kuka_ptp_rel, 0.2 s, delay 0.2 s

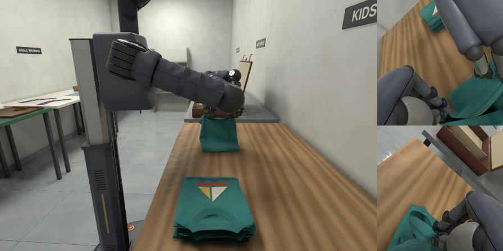R joints 68 8 -84 106 56 -63 17, 383 159 164, 6 -1 -100, 19 98 0, 0, tips 14 44 124, 23 52 126, 5 50 126, -13 47 122, -28 49 110. L joints 63 42 -65 89 102 -77 -61, 510 137 160, 0 0 -100, 19 98 0, 0, tips 12 -47 123, 21 -48 125, 4 -50 127, -12 -47 121, -28 -49 109. Torso joints 742. Base. Camera 181 -907 443, 9 95 -29, 99 -10 -2

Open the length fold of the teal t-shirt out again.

R: PTP_REL {A1 1.28, A2 3.65, A3 1.84, A4 4.35, A5 2.41, A6 -1.57, A7 0.19}
L: PTP_REL {A1 1.68, A2 -2.27, A3 0.07, A4 1.41, A5 -0.69, A6 -0.30, A7 4.27}
L: GRIP(0.6)
